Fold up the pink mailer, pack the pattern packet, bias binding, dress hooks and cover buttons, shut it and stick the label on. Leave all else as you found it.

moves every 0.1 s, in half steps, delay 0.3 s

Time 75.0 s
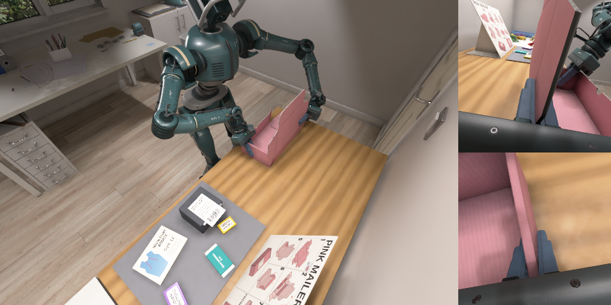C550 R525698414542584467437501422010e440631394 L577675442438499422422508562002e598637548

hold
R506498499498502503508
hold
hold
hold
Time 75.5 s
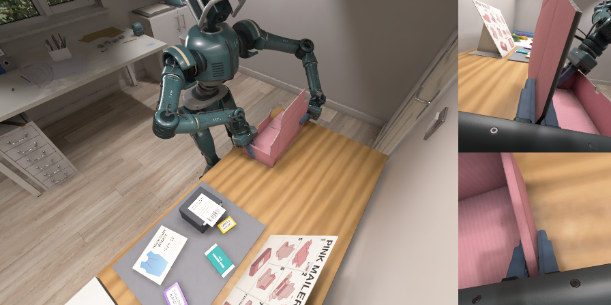C550 R526698413541586468437501422010e441631394 L577675442438499421422508562003e598636549

R506500499499504502510
R506500499499504502505
R504500498
R504500493
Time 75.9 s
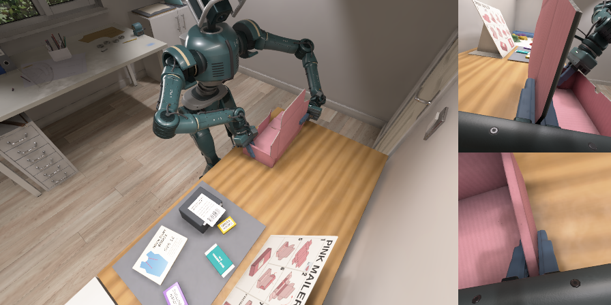C550 R526698413540586468437501422020e441631394 L576675442438499422422508562002e598636548

R507500493500500500497
R510502492
R509502494
hold
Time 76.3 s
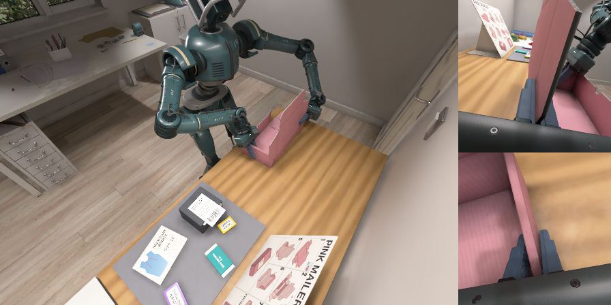C550 R527698412540586468437500423014e442631394 L577675442438499422422508562002e598636549

R504500498497502501500
R504500498497502501493
R504500498497502501493
R503500495497504501495
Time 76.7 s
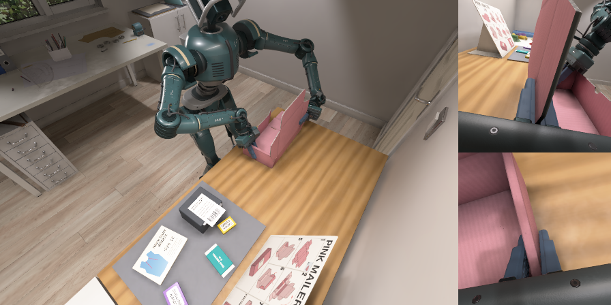C550 R528698412540586468437500422014e442631394 L577675442438499422422508562003e598636549

R503500495497504501495
hold
hold
hold
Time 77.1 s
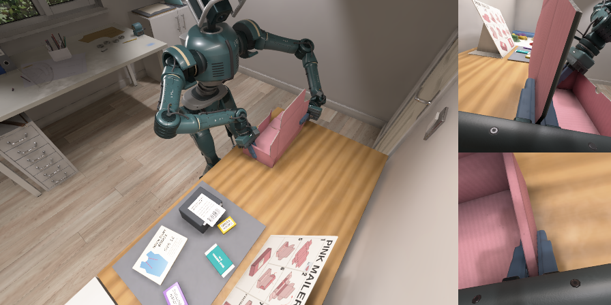C550 R528698412541586469438501421009e442631394 L577675442438499422422508562002e598636549

hold
R503508495497508501508
R504520493
R503536495
R502544497498504503508
